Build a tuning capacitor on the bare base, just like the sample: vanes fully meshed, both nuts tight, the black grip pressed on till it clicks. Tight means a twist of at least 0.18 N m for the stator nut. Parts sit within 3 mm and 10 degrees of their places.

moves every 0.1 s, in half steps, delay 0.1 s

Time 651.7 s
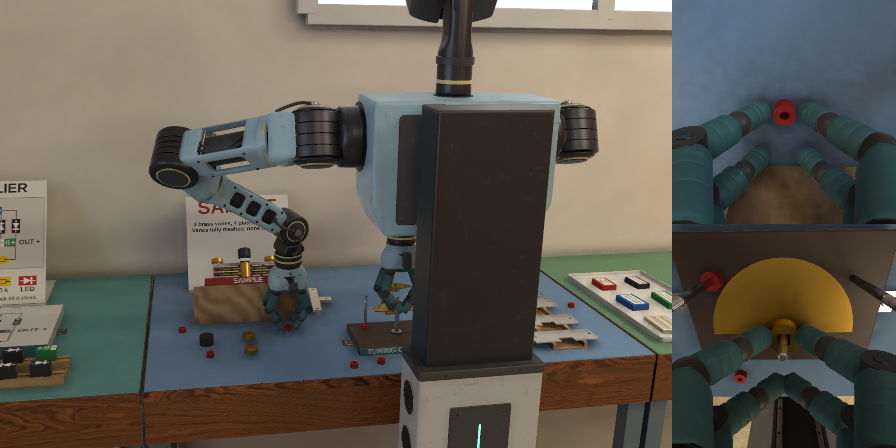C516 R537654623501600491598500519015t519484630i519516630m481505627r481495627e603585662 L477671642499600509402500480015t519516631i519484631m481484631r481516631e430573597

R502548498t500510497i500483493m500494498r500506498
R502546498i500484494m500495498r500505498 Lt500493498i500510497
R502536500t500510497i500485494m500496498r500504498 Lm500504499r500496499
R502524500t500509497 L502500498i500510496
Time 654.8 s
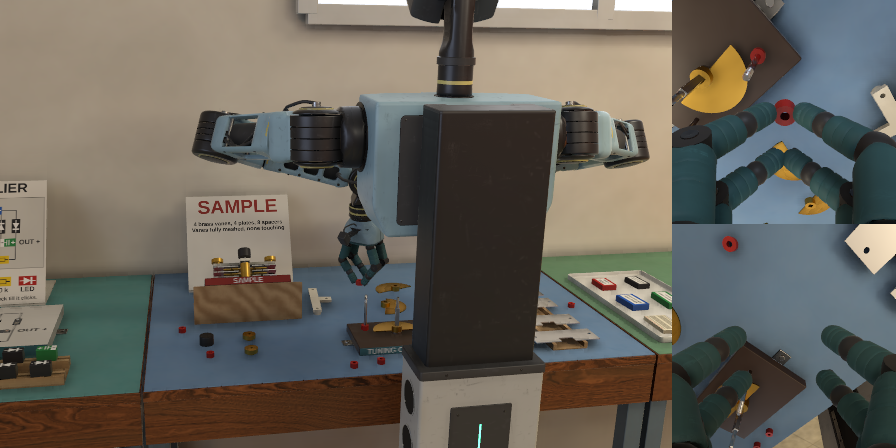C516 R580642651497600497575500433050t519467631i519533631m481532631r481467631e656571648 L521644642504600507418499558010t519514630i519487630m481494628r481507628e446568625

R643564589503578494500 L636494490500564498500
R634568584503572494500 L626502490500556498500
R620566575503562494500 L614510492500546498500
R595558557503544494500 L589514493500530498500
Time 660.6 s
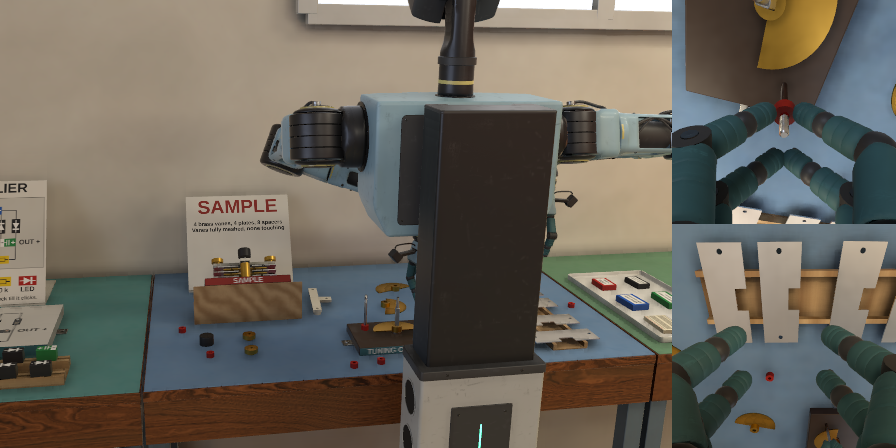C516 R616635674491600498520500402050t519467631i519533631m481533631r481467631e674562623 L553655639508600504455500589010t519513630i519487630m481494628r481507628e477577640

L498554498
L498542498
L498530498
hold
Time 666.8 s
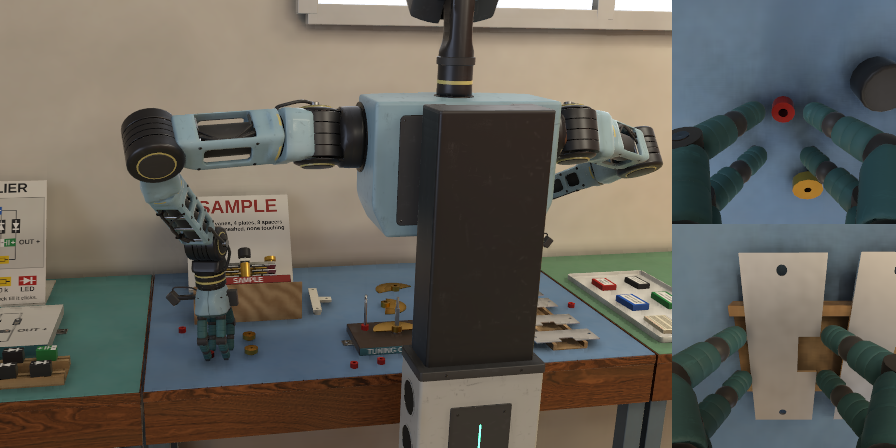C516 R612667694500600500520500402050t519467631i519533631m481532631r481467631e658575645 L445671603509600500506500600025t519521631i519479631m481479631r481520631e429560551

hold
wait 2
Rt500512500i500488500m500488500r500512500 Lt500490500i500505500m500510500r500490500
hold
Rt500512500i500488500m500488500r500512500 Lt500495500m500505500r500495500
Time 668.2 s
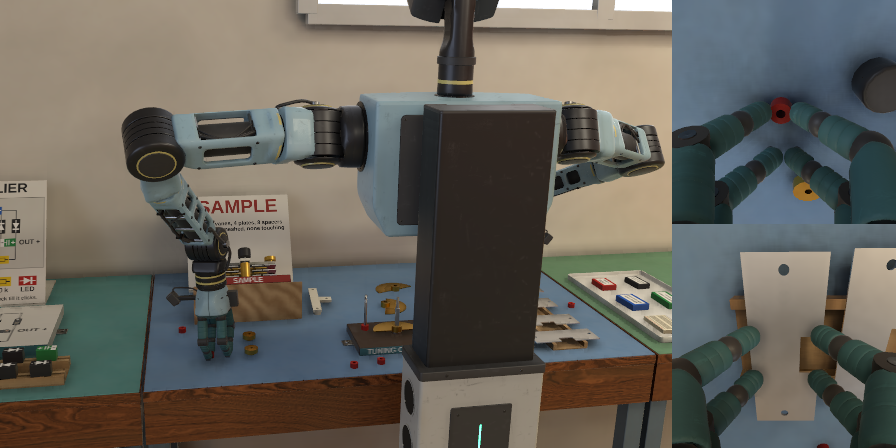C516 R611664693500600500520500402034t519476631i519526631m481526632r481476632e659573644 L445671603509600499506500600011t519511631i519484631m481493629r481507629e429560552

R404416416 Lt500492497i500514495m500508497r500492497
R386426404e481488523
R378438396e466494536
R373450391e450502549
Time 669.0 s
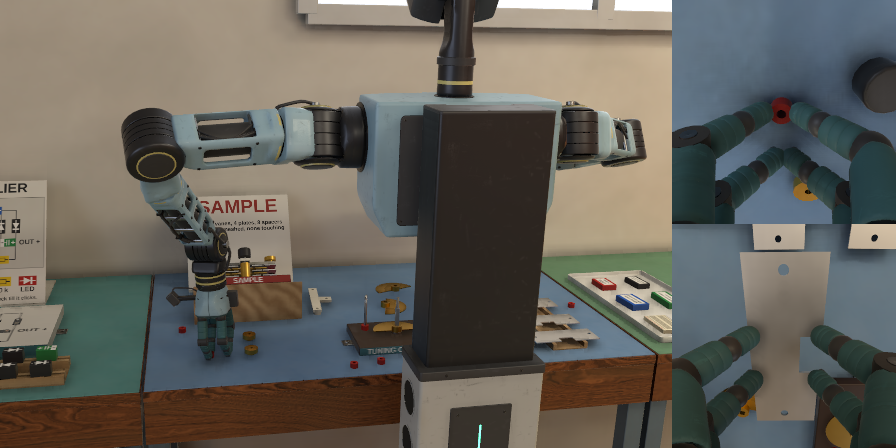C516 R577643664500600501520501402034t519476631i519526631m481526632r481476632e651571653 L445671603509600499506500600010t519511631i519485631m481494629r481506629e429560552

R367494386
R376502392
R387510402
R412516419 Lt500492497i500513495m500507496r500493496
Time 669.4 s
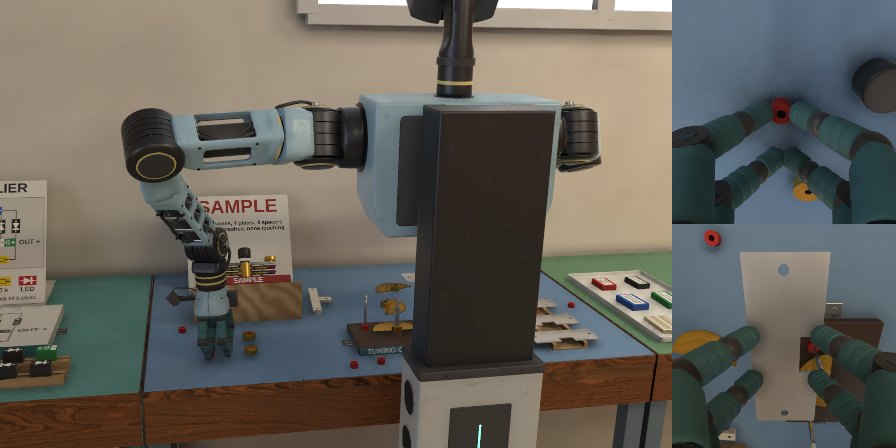C516 R556642647501600501520500402034t519476631i519526631m481526632r481476632e630577662 L445671603509600499506500600010t518511630i519485631m481494629r481506629e429560552

R434516442
R462512464
hold
hold
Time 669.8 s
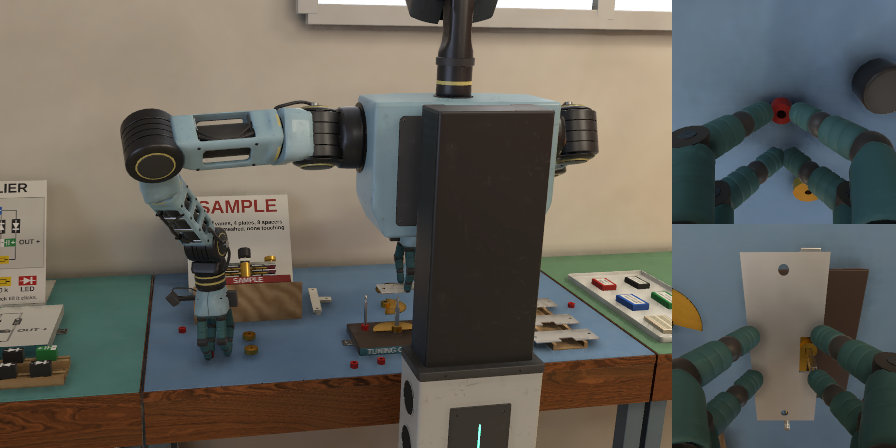C516 R544645636501600500520500402034t519476631i519526631m481526632r481476632e614582664 L445671603509600500506500600010t518511630i519485631m481494629r481506629e429560552

hold
hold
R487500495t500514496i500478493m500477493r500520493
R473502495t500516495i500475491m500474491r500523491
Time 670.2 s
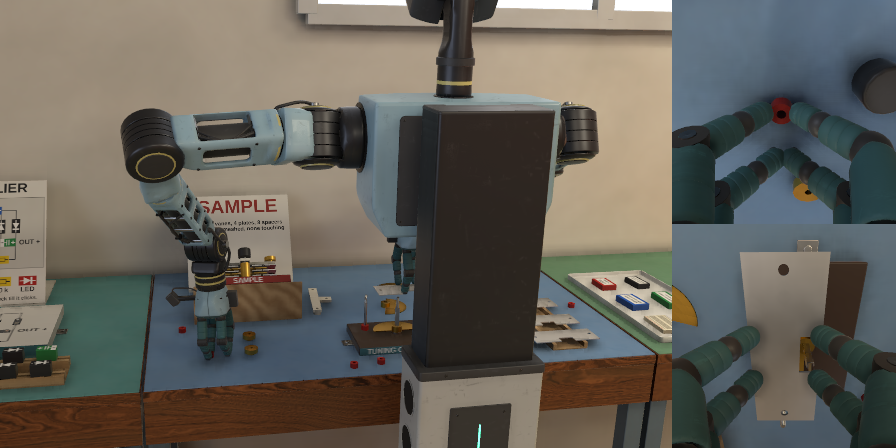C516 R543645635500600500520500402034t519476631i519526631m481526632r481476632e613583663 L445671603509600500506500600010t518511630i519485631m481494629r481506629e429560552

R463502493r500524491
R463502493
R471504492
R481506494
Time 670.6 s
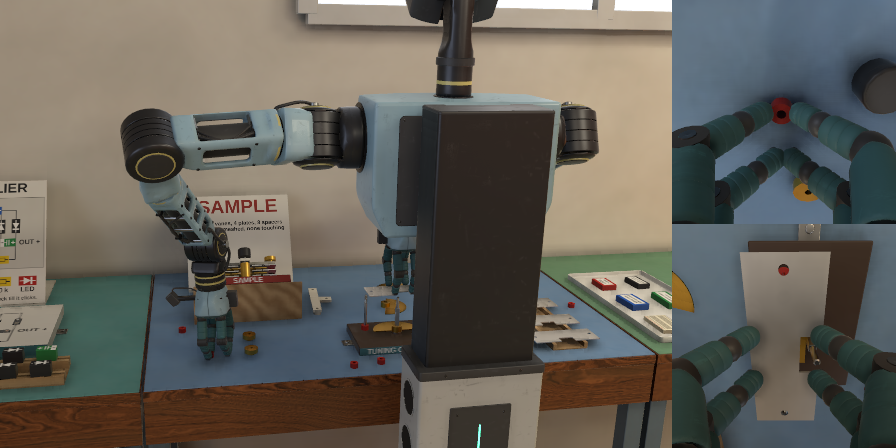C516 R537645634500600500520500402034t519476631i519526631m481526632r481476632e608584663 L445671603509600500506500600010t518511630i519485631m481494629r481506629e429560552

R491508496
R498508498
R500508498
R502508498
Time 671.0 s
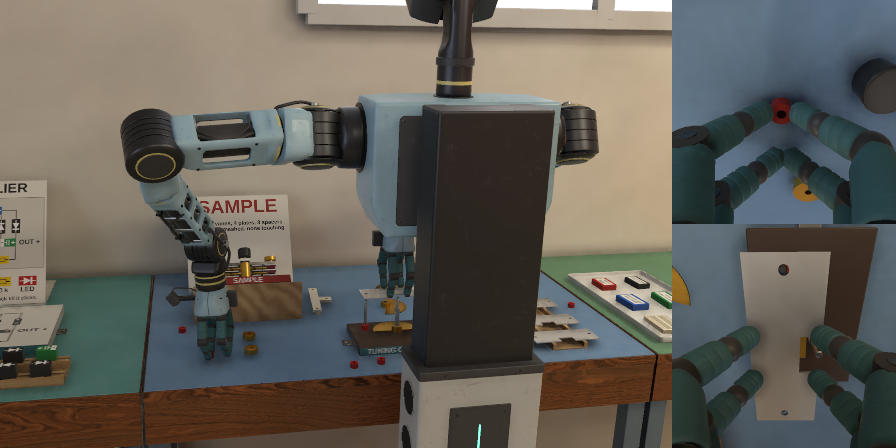C516 R535647634500600500520500402034t519476631i519526631m481526632r481476632e605585663 L445671603509600500506500600010t518511630i519485631m481494629r481506629e429560552

hold
R502504498
hold
hold
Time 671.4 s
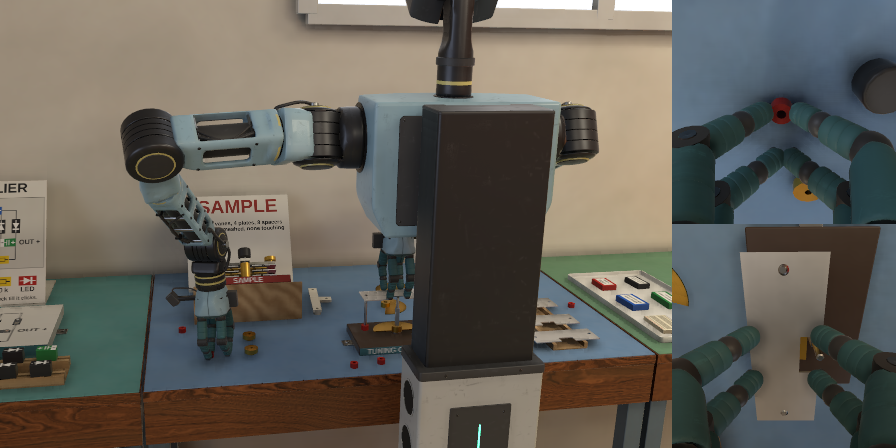C516 R535648634500600500520500402034t519476631i519526631m481526632r481476632e605585663 L445671603509600500506500600010t518511630i519485631m481494629r481506629e429560552

hold
R502506498
R502512498
R502518498
R500518498
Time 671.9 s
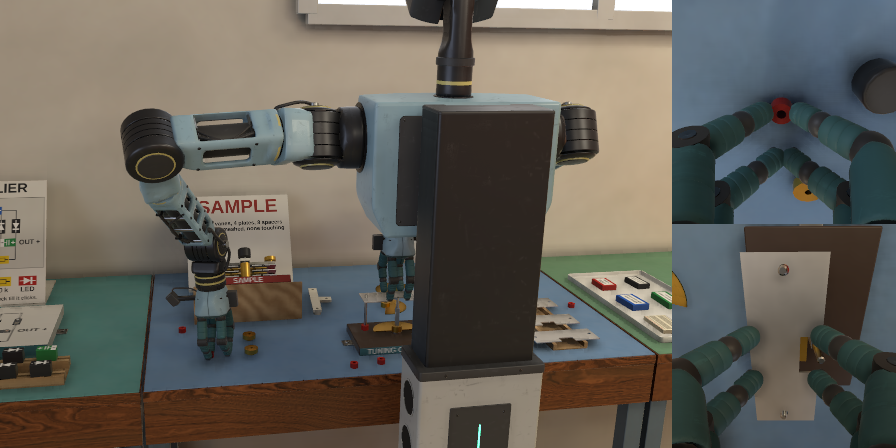C516 R535649634500600500520500402034t519476631i519526631m481526632r481476632e605585662 L445671603509600500506500600010t518511630i519485631m481494629r481506629e429560552

R500516498
R500512498
R502508498
hold
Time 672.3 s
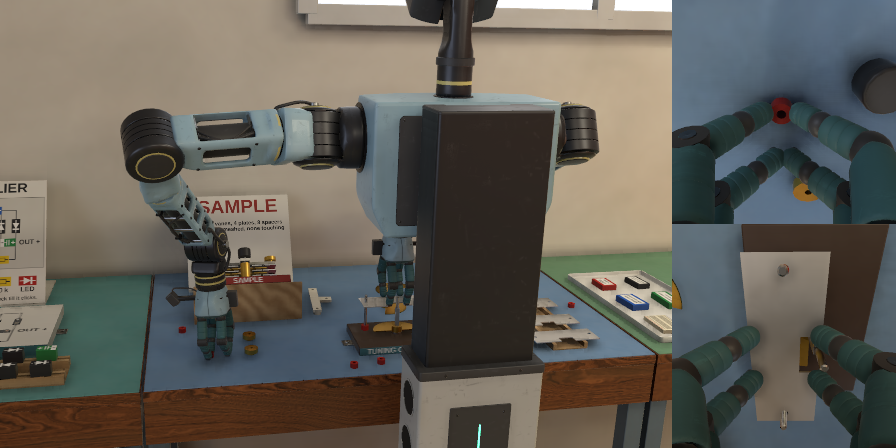C516 R535651634500600500520500402034t519476631i519526631m481526632r481476632e605587662 L445671603509600500506500600010t518511630i519485631m481494629r481506629e429560552

hold
hold
R504502499
R506502499
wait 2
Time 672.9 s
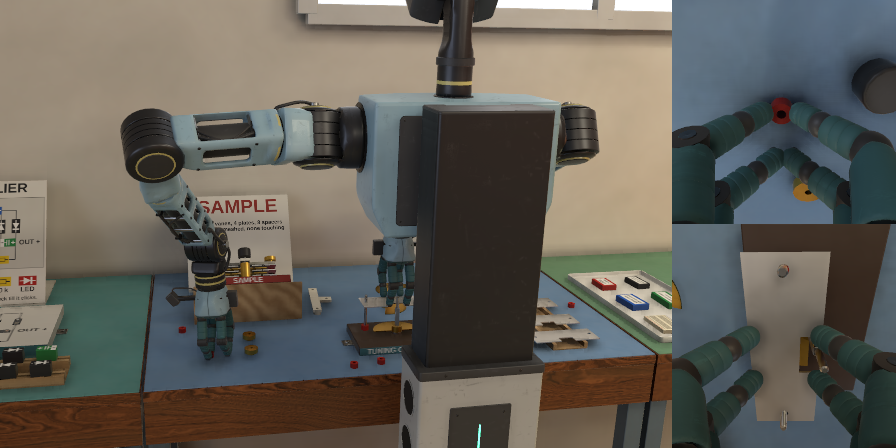C516 R535652634499600500520500402034t519476631i519526631m481526632r481476632e606587662 L445671603509600500506500600010t518511630i519485631m481494629r481506629e429560552

R504502499
R502502498
hold
hold
R499502496
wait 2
R502502498
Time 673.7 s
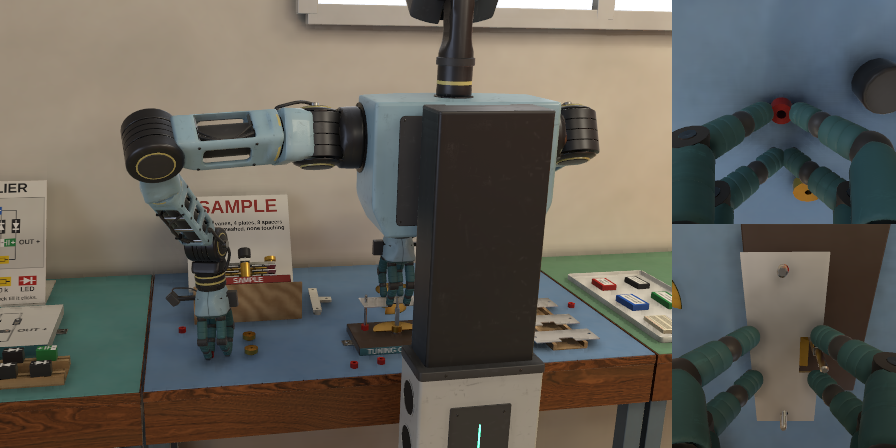C516 R535652634499600500520500402034t519476631i519526631m481526632r481476632e606587662 L445671603509600499506500600010t518511630i519485631m481494629r481506629e429560552

R504502501
R506502503
R506502501
R506502499
R505500497
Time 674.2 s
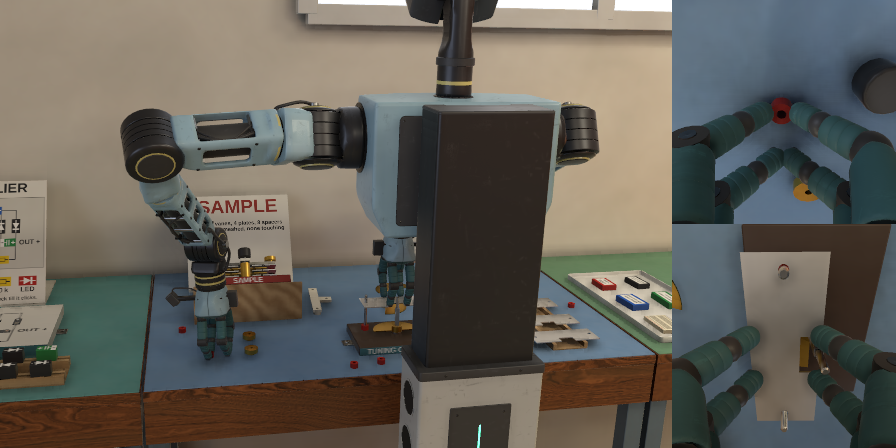C516 R535652634499600500520500402034t519476631i519526631m481526632r481476632e606587662 L445671603509600500506500600010t518511630i519485631m481494629r481506629e429560552

R505500495
R503500496
R500500498
R498500500
R496500501
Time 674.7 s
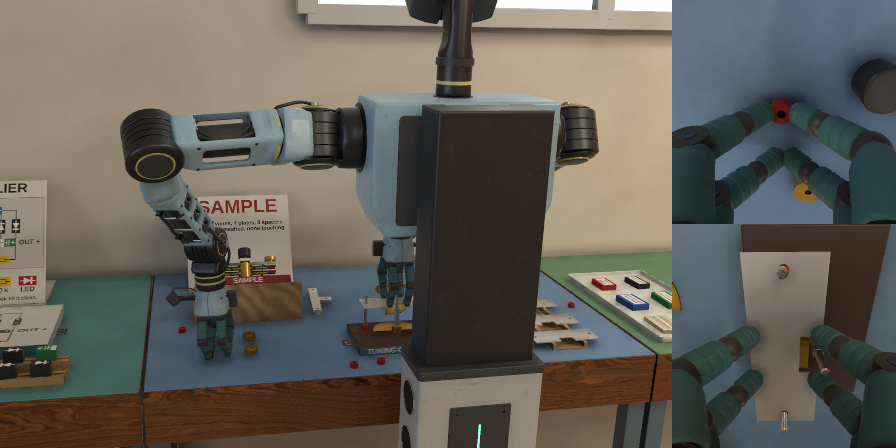C516 R535652634500600500520500402034t519476631i519526631m481526632r481476632e606587662 L445671603509600500506500600010t518511630i519485631m481494629r481506629e429560552

R498498500
R502498498
hold
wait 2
R502510498
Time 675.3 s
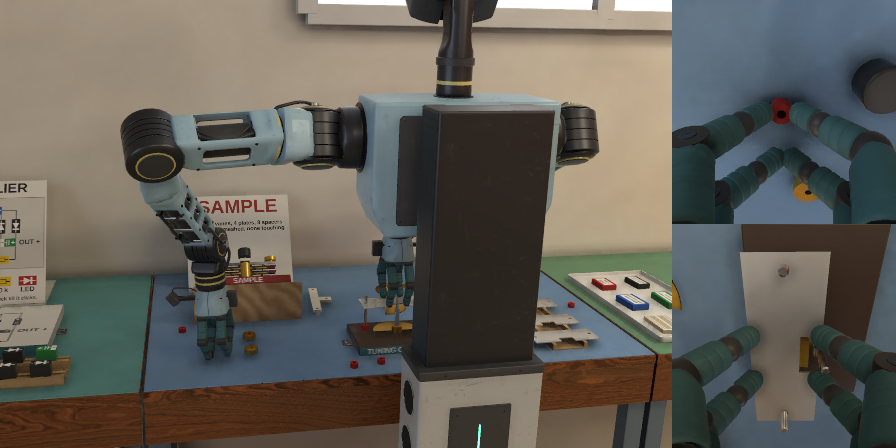C516 R535652634500600500520500402034t519476631i519526631m481526632r481476632e605587662 L445671603509600500506500600010t518511630i519485631m481494629r481506629e429560552

R502522498
R502536498
R502546498
R503550496
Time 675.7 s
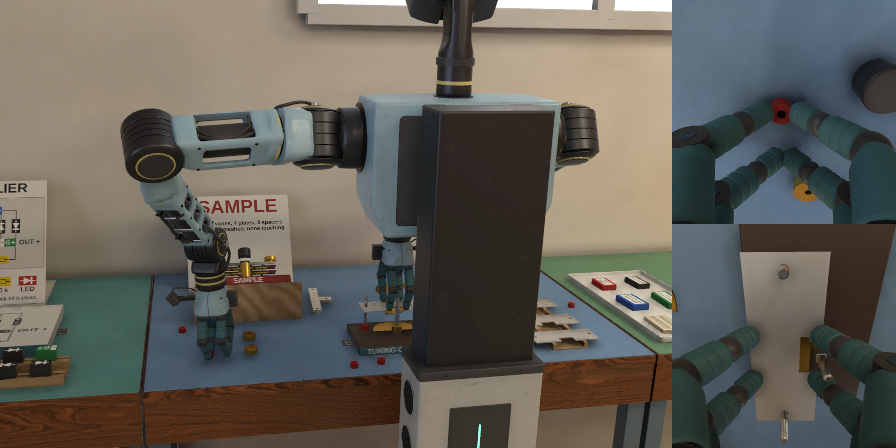C516 R535655634500600500520500402034t519476631i519526631m481526632r481476632e605588661 L445671603509600500506500600010t518511630i519485631m481494629r481506629e429560552

R502546498
R502536498
R502526498
hold
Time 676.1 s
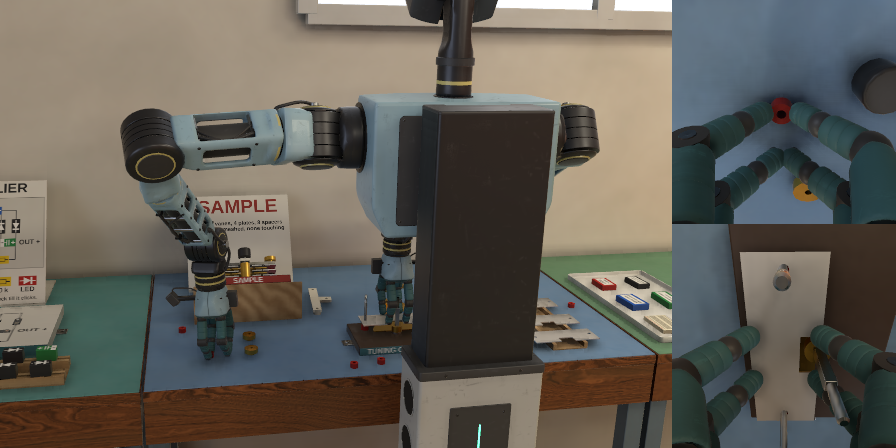C516 R535662634500600500520500402034t519476631i519526631m481526632r481476632e605591660 L445671603509600500506500600010t518511630i519485631m481494629r481506629e429560552

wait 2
R502500498
Rt500510496i500482494m500481494r500516494
Rt500500499i500496498m500496498r500502498
R502498498t500492500i500506500m500506500r500492500 L502498498
R502496498t500491501i500508500m500508500r500491500 L502488500
R502490498t500491500i500509500m500510500r500490500e497490504 L503474507
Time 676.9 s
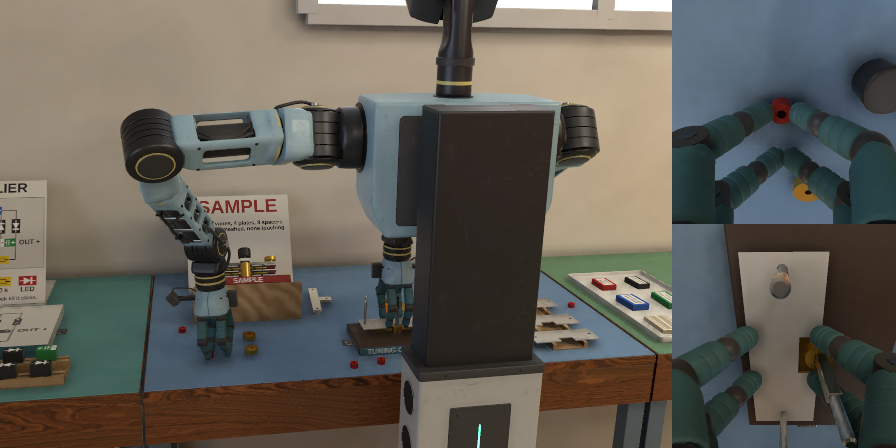C516 R535664634500600500520500402035t519474631i519525631m481525631r481475631e605592659 L445671603509600500506500600010t518511630i519485631m481494629r481506629e429560552

R502474498t500496500i500505500m500506500r500495500 L507456528
R502452500t500499500m500502500 L514442554
R498422508 L530432577
R493402523500502500500 L547426591
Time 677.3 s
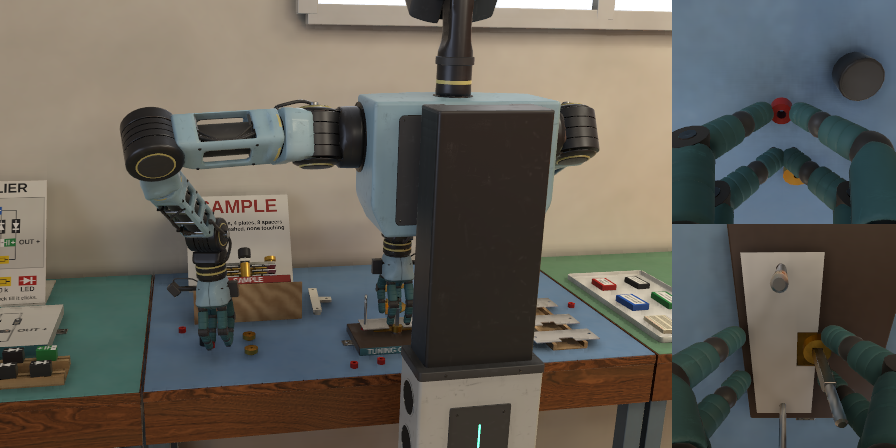C516 R535661634500600500520500402051t519466631i519533631m481534631r481466631e605590660 L446665606509600500506500600010t518511630i519485631m481494629r481506629e430559551

R494412564500506502500 L569426593
R499436608500510502500 L587430588
R513466643499512504500 L603436579
R526486660499514504500 L614444571
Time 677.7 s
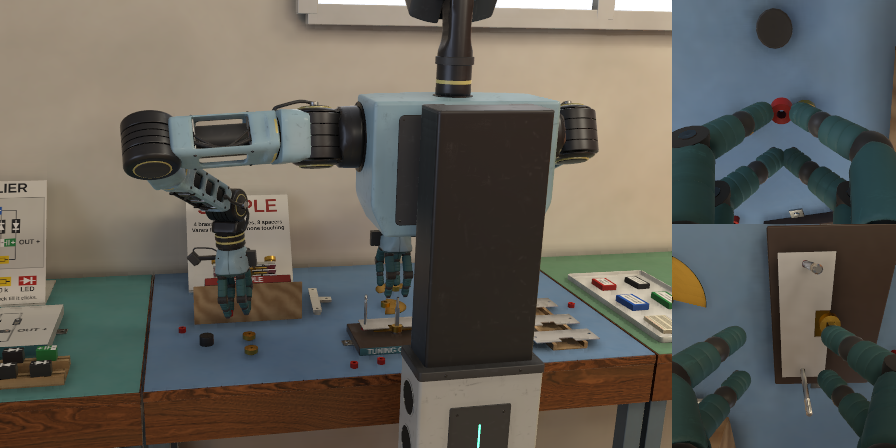C516 R534647642499600500518500402050t519467631i519533631m481534631r481466631e607583663 L455654621509600500506500600010t518511630i519485631m481494629r481506629e427561559

R541500663499514504500 L625452561
R550508663501516504500 L630460552
R558516660501516506500 L637468541e507516630
R563522657503514507500 L641474532e520514638
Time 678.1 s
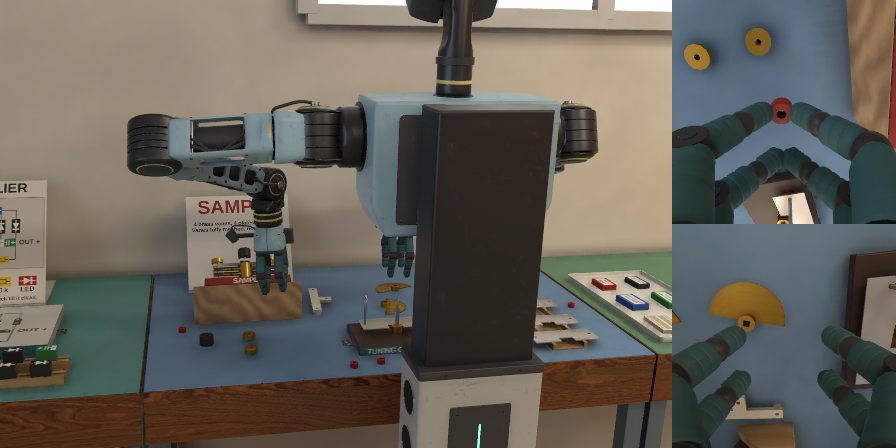C516 R539646668497600499510499401050t519467631i519533631m481533631r481466631e616580664 L473646632508600499506500600010t518511630i519485631m481494629r481506629e425564576

R570528654503514505500 L642480522e531512641
R575534649503514505500 L644486512
R580540644503514505500 L645494498
R585546639503514505500 L645500488
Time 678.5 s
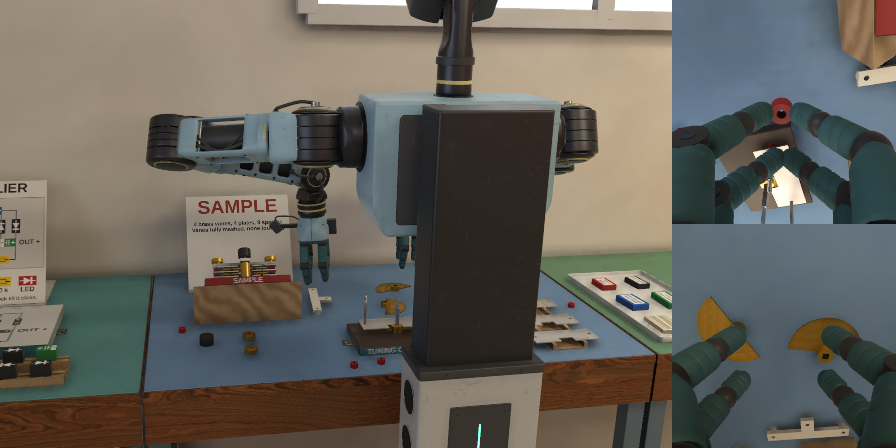C516 R548650693494600499502499400050t519467631i519533631m481533631r481466631e620579664 L496642637508600499506500600010t518511630i519485631m481494629r481506629e429566598

R587550625503512505500 L635506476
R585552604504510503500 L621512467e577534597
R573546575 L594514466
R558538548 L567512468
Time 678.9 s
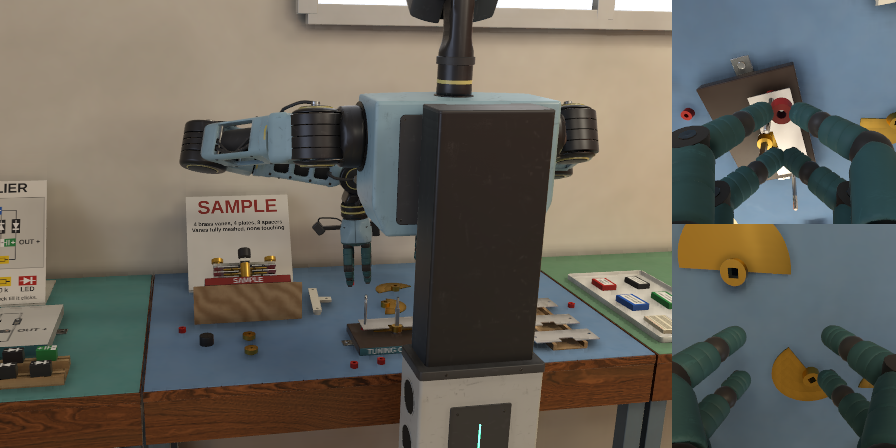C516 R562658714491600499495499400050t519467631i519533631m481533631r481466631e619582663 L518643634508600499506500600010t518511630i519485631m481494629r481506629e441572618

R536524525 L539508477
hold
hold
hold
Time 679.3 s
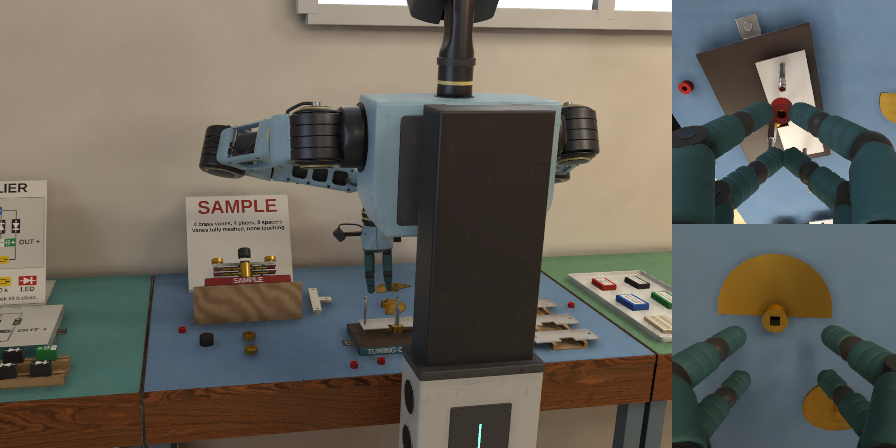C516 R569663721491600500494500400050t519467631i519533631m481533631r481466631e618584663 L527645631508600500506500600010t518511630i519485631m481494629r481506629e447575624

hold
hold
hold
R500504502500504500500t500505500i500495500m500495500r500510500 L492500500
R499510506500506500500 L485502501
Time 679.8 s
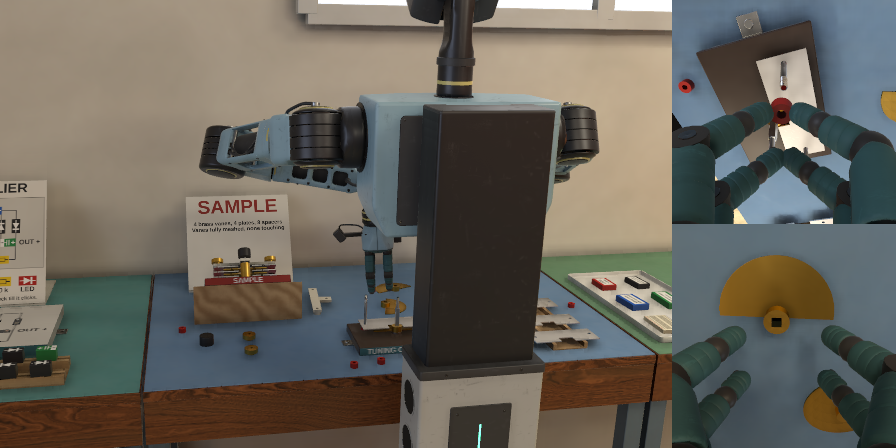C516 R569663721492600501494500400050t519467631i519533631m481533631r481467631e618584663 L527645631509600500506500600010t518511630i519485631m481494629r481506629e447575624

R496520507500508500500t500505500m500495500r500505500 L483504503
R497524506500508500500t500505500i500495500m500495500r500504500 L485508501
R499528504t500505500i500495500m500495500 L490508500
R500528500i500495500m500495500 L496510499
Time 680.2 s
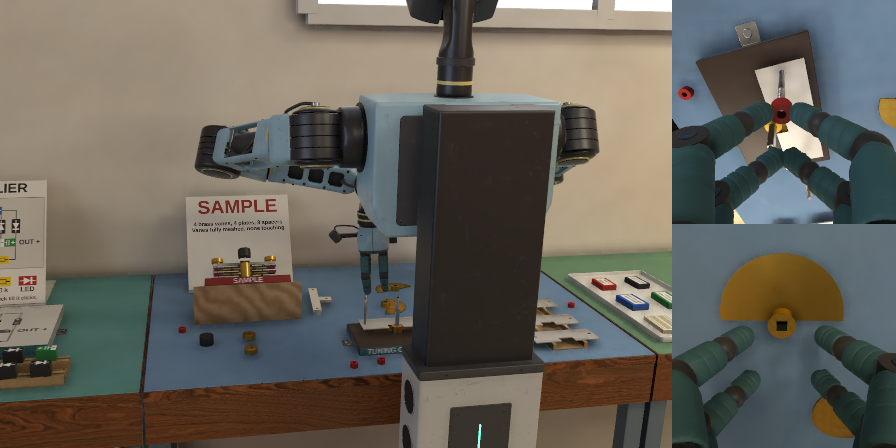C516 R569666723491600501490500401039t519473631i519528631m481528631r481474631e615585663 L524646631509600500506500600010t518511630i519485631m481494629r481506629e446575622

R500524498t500503499i500496499m500495499r500505499 L500510498
R500516498t500506498i500491498m500490497r500510497 L500510498
Rt500501500i500499500m500499500r500501500 L500508498
R500502498r500498501
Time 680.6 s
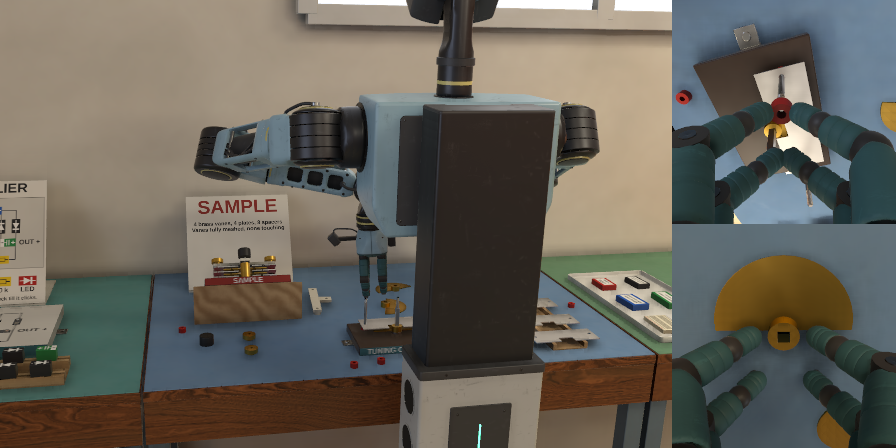C516 R569670723491600501489500401026t519479630i519521630m481520630r481481630e611587662 L524647631509600500506500600010t518511630i519485631m481494629r481506629e445575622

hold
Rt500498501
hold
Rr500499500
Rt500511500i500489500m500488500r500512500 L500502498
Rt500512500 L500510498
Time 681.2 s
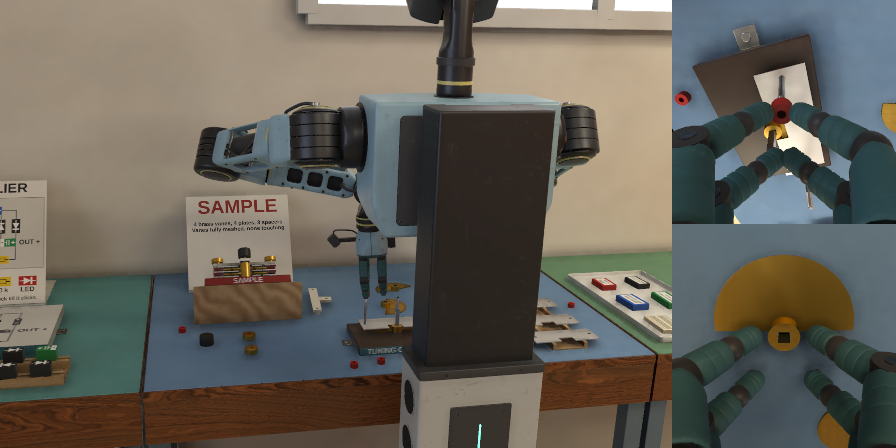C516 R569670723492600501489500401029t519478631i519523631m481523631r481477631e611587662 L524648631509600500506500600010t518511630i519485631m481494629r481506629e445576622

Ri500489500 L500516498
Rt500502498i500496498m500497498r500504498 L500520498
Rt500505497i500491496m500495497r500505497 L500518500
Rt500507496i500487494m500492495r500508495 L500516498
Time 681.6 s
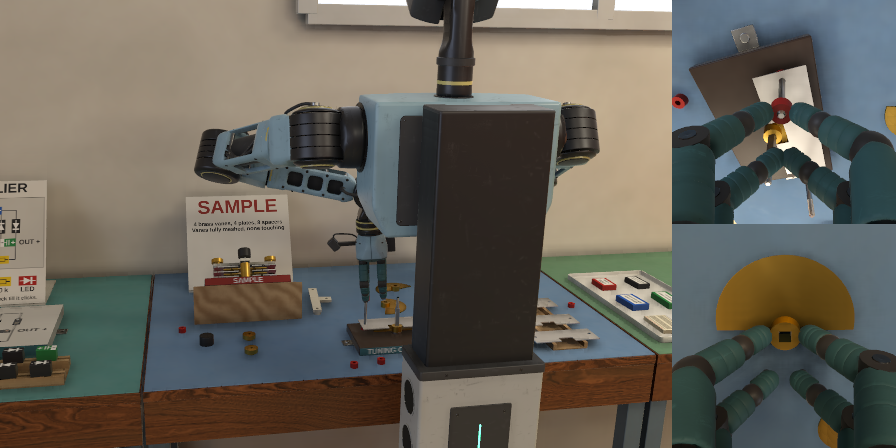C516 R569670723492600501489500401018t519484632i519518632m481512630r481488631e611587662 L524650631509600500506500600010t518511630i519485631m481494629r481506629e446577622

Ri500488495 L500510498
Rt500509497i500486495m500493497r500507497
hold
Rm500496499
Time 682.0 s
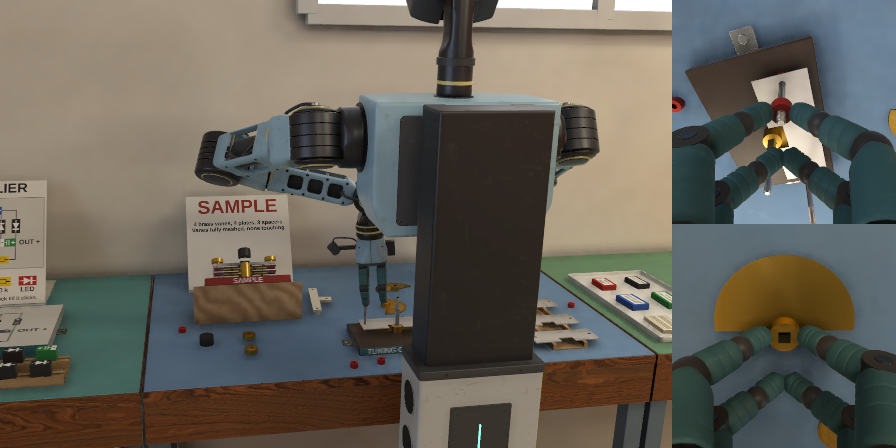C516 R569670723492600501489500401016t519484631i519517631m481507628r481494628e611587662 L524652631509600500506500600010t518511630i519485631m481494629r481506629e446578621

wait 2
L502510498
L500520498
L500534498i499512496
L500542498
L500546498
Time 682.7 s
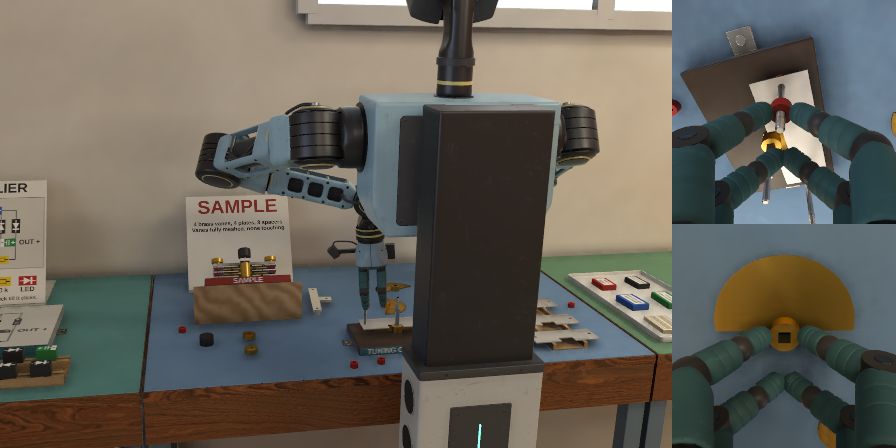C516 R569670723492600501489500401016t519484631i519517631m481507628r481494628e611587662 L524655631509600500506500600010t518511630i519485631m481494629r481506629e446579621

L500544498
L500534498
L500524498
hold
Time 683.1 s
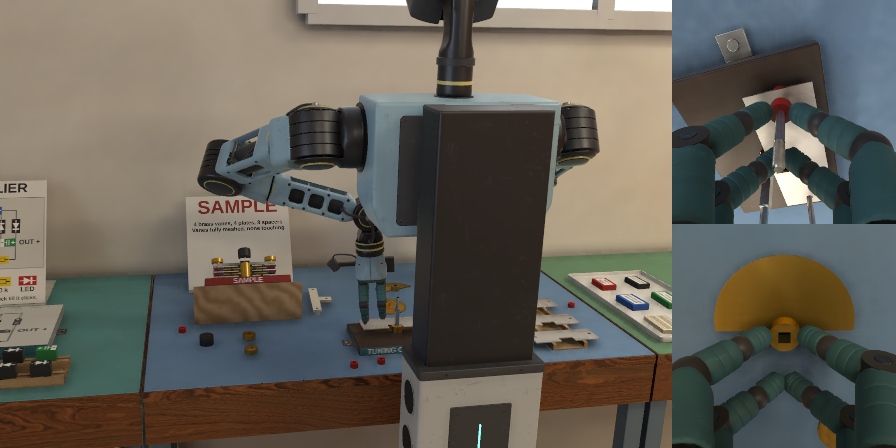C516 R569670723492600501489500401016t519484631i519517631m481507628r481494628e611587662 L524662631509600499506500600010t518511630i519485631m481494629r481506629e447583621

L500506498
hold
hold
Rt500515494i500478491m500488494r500512494 L500500498t500496499i500507498m500504499r500496499
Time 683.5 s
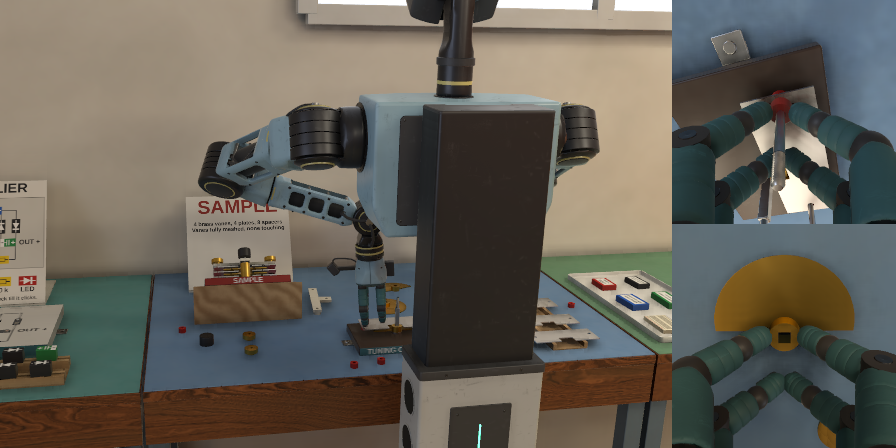C516 R569670723492600501489500401016t519484631i519517631m481507628r481494628e611587662 L524663631509600500506500600010t518511630i519485631m481494629r481506629e448583621

Rt500522490i500468483m500478487r500522487 L500498498t500499500i500499500m500501500r500501500
Rt500523489i500467481m500477485r500523485 Lt500502500i500498500m500498500r500502500
R501498496i500467481 Lt500504500i500496500m500496500r500504500
R501484496 L500496498t500511500i500490500m500488501r500512501
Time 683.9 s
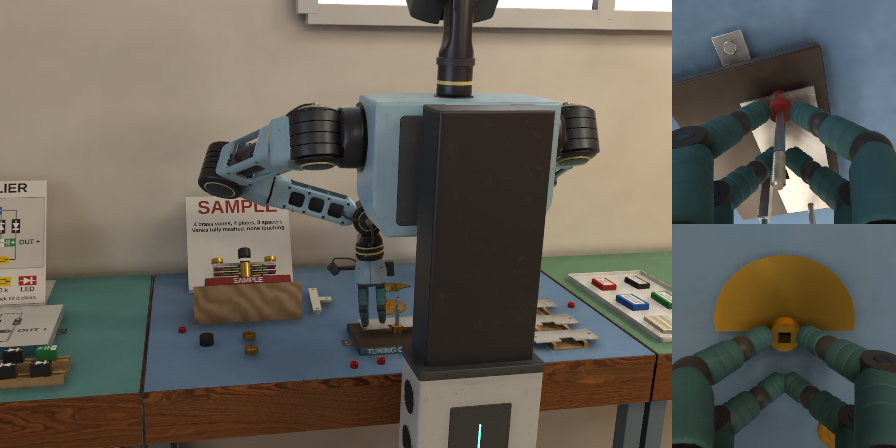C516 R569670723492600501489500401015t519485630i519516630m481505627r481495627e611587662 L524663631509600500506500600014t518512631i519483631m481493629r481508629e448583621

R498466489500498500500 L500494498t500516500i500484500m500482502r500518502e501490504
R490440469500484500500 L500486498t500513500i500490500m500484502r500516502
R479422439500466500500 L500478498t500507500i500496500m500488501r500511501
R466412402500442502500 L500466498r500506500
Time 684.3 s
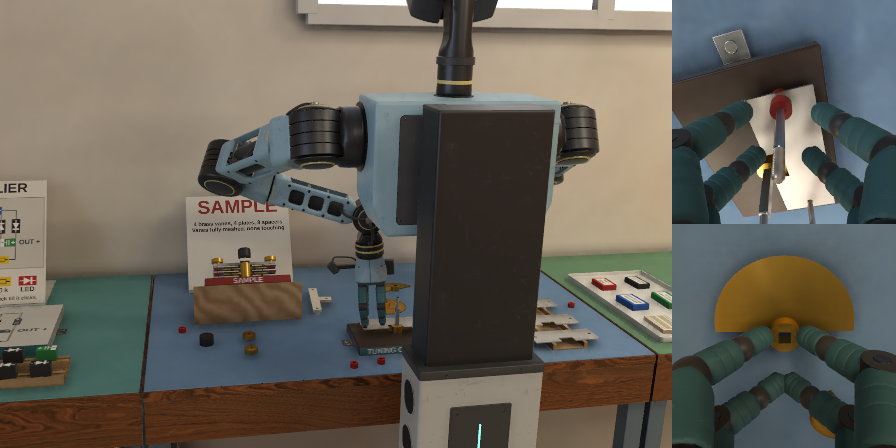C516 R568665721492600501493500400015t519485630i519516631m481505627r481495627e615585662 L524662631509600500506500600041t518527631i519470631m481477631r481523631e448582621

R458412370500422500500 L500456498
R452420348498408500500 L500446498r500502500
R450430337498402500500 L498442498
R449444333496400499500 L492442498500506500500
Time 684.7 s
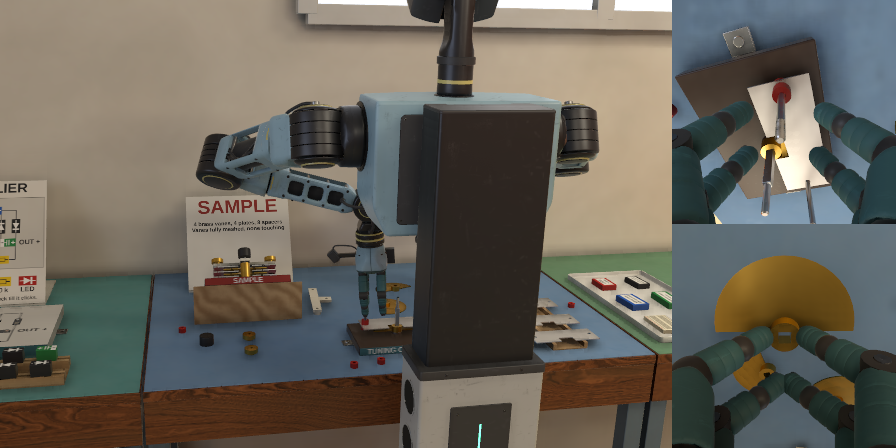C516 R561651701492600499534501406015t519485630i519516631m481505627r481495627e627579662 L524655631509600500506500600041t518528631i519471631m481473631r481527631e446579621

R450452331496400499500e505478505 L480448500500514500500
R448462329496400499500 L465460501500526500500
R450466329498402500500 L451474503500534500500
R450474329498404500500 L440486503498540502500
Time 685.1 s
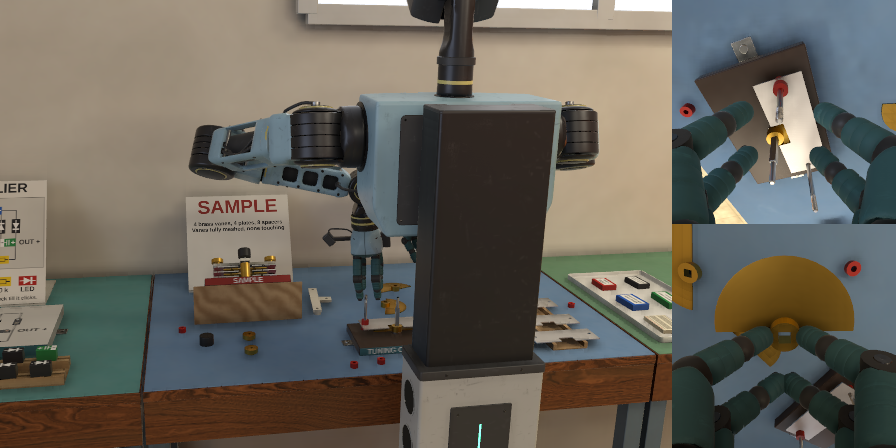C516 R553644675494600494578501437015t519485630i519516631m481505627r481495627e630576662 L520647632509600499515499599040t518528631i519471631m481472631r481528631e443575619

R452480330498406500500 L436494504500542502500
R452488331498408500500 L434498503500544502500
R453496336498412500500 L436502504500542500500e467476453
R453502344498422500500 L440506503500540500500e472476458
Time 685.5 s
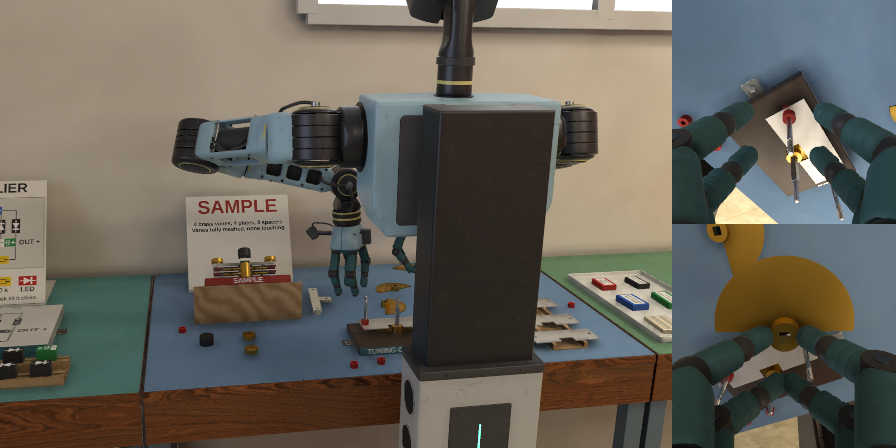C516 R545641648498600493599501484015t519485630i519516631m481505627r481495627e622576664 L510646632508600497537500593040t518528631i519471631m481472631r481528631e437570612

R456510359498436500500 L444510503500534500500
R465514387498458500500 L456510504500524500500
R473514417498476500500 L469510502500516502500
R485510450 L484506501
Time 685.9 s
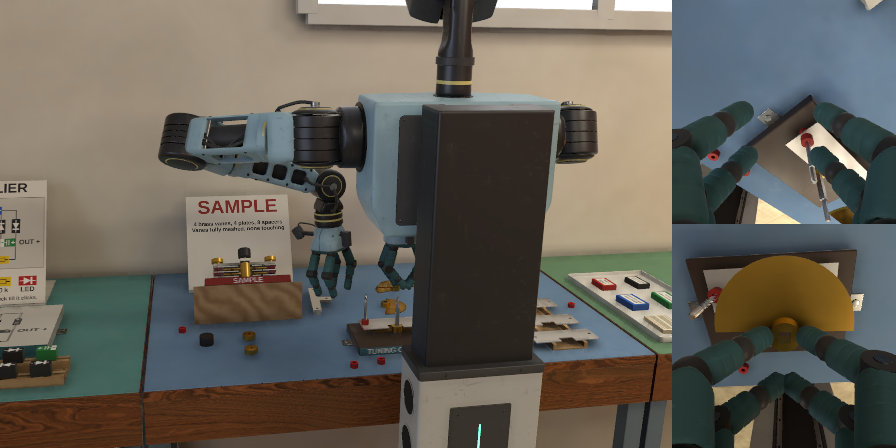C516 R538643627502600492599500517015t519485630i519516631m481505627r481495627e607579665 L501647633508600495553500585040t518528631i519471631m481472631r481528631e432567605

hold
hold
L502500498
hold
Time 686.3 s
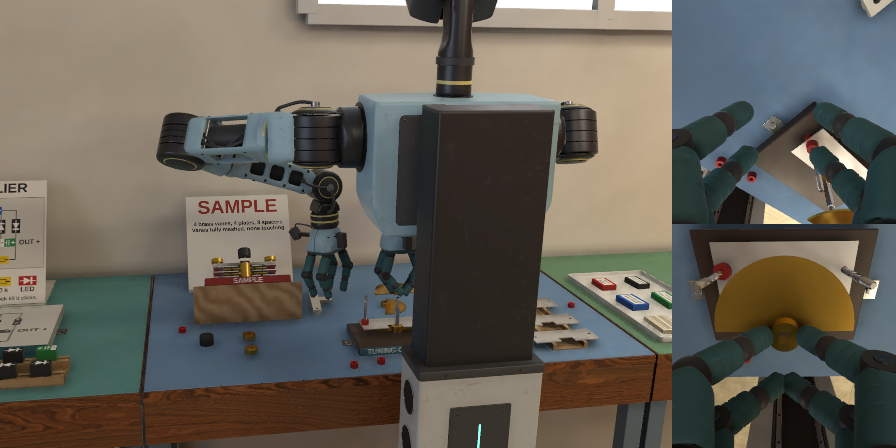C516 R537644622502600491598500520015t519485630i519516631m481505627r481495627e602581664 L500648633507600495556500583040t518528631i519471631m481472631r481528631e432567604

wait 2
R502502500
R502506500
R502512500
R502518500
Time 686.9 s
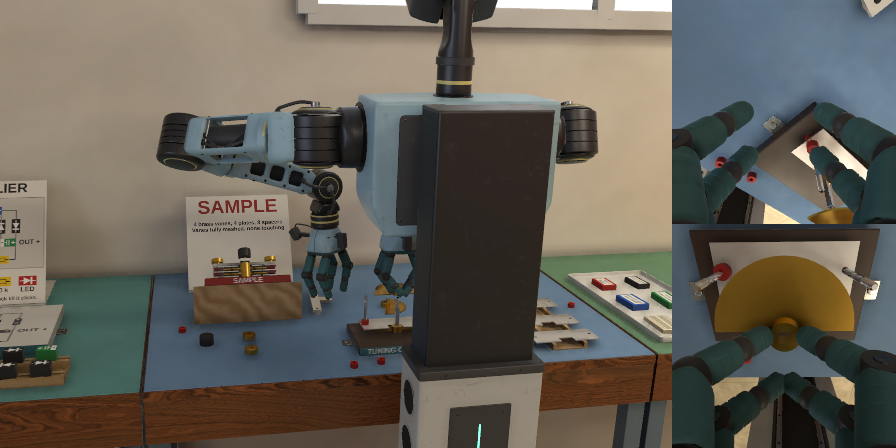C516 R537644623502600491598500520015t519485630i519516631m481505627r481495627e602581664 L500648633507600495555500583040t518528631i519471631m481472631r481528631e432567604

R502524500
R502530498
R502532498
R502530498
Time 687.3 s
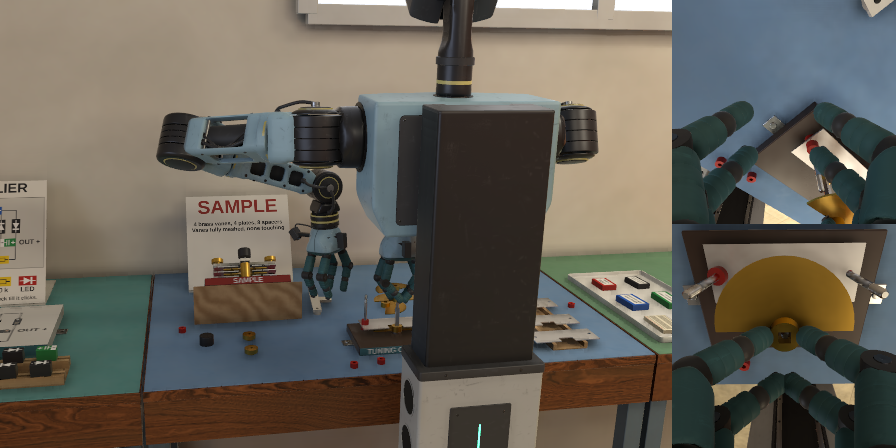C516 R537649623502600491598500520015t519485630i519516631m481505627r481495627e602582663 L500648633507600495555500583040t518528631i519471631m481472631r481528631e432567604

R502524498
R502518498
hold
Ri500466480
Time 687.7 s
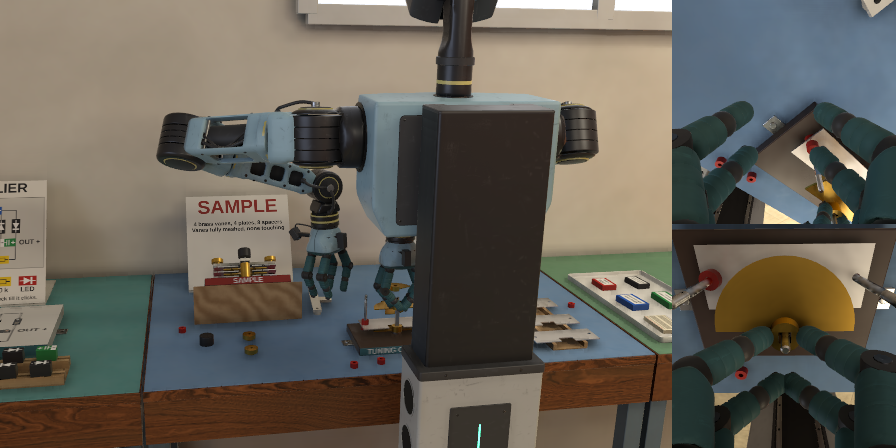C516 R537653623502600491598500520014t519485630i519516631m481505627r481495627e602584662 L500648633507600495555500583040t518528631i519471631m481472631r481528631e432567604

hold
hold
R502512498
R502524498
R502538498
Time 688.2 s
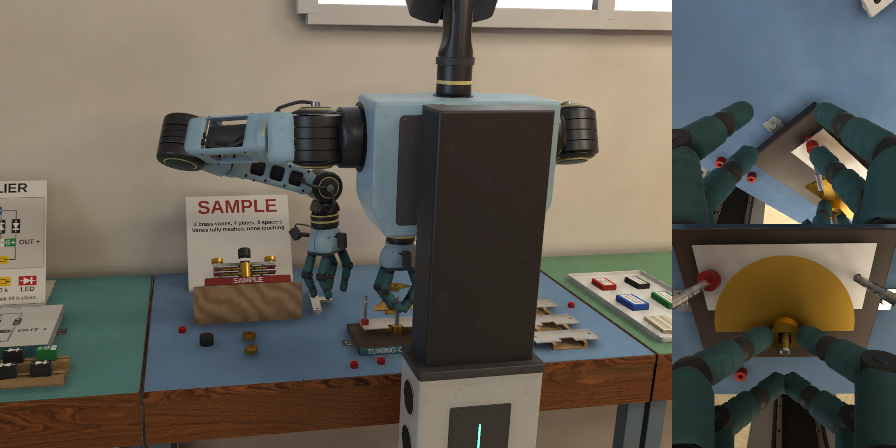C516 R537653623502600491598500520014t519485630i519516631m481505627r481495627e602585662 L500648633507600495555500583040t518528631i519471631m481472631r481528631e432567604

R500544498
R502540498
R502530498
R502516498
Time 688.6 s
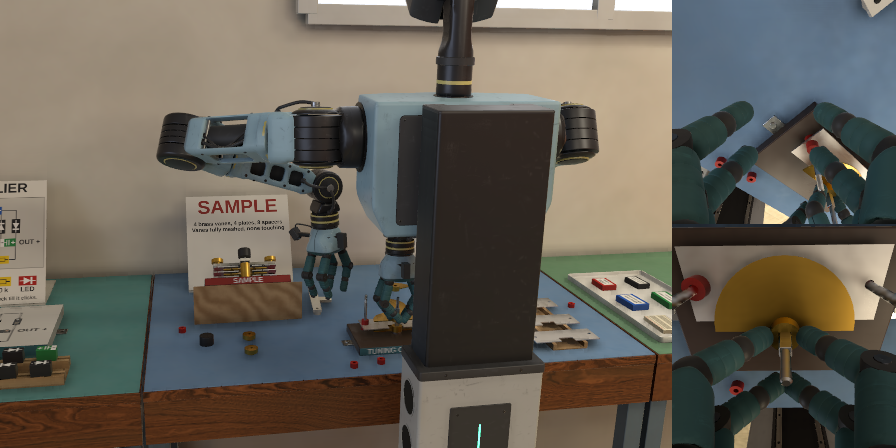C516 R537660623502600491598499520014t519485630i519516631m481505627r481495627e602588661 L500648633507600495555500583040t518528631i519471631m481472631r481528631e432567604

hold
hold
hold
Rt500511496i500481492m500488494r500512494
